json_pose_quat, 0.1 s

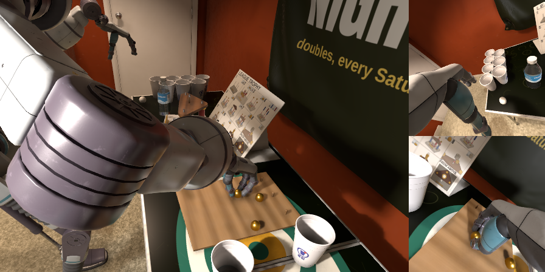R 643 -280 33, 1 0 -100, 99 14 1, 19, tips 22 38 153, 33 76 155, 9 77 155. L 314 581 284, 2 2 -100, -87 -50 -3, 119, tips 21 14 152, 30 -130 154, 6 -130 154. Base. Camera 333 -846 624, 26 81 -52, 96 -28 5
{"right": {"position": [0.643, -0.280, 0.033], "rotation": [0.004, 0.656, 0.755, 0.006], "gripper": 0.019, "thumb": [0.022, 0.038, 0.153], "index": [0.033, 0.076, 0.155], "middle": [0.009, 0.077, 0.155]}, "left": {"position": [0.314, 0.581, 0.284], "rotation": [0.013, -0.866, 0.500, -0.003], "gripper": 0.119, "thumb": [0.021, 0.014, 0.152], "index": [0.030, -0.130, 0.154], "middle": [0.006, -0.130, 0.154]}, "base": [0.000, 0.000, 0.000]}

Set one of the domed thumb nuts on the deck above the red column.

{"right": {"position": [0.643, -0.273, 0.063], "rotation": [0.004, 0.646, 0.764, 0.006], "gripper": 0.004, "thumb": [0.022, 0.050, 0.150], "index": [0.033, 0.071, 0.153], "middle": [0.009, 0.069, 0.153]}}
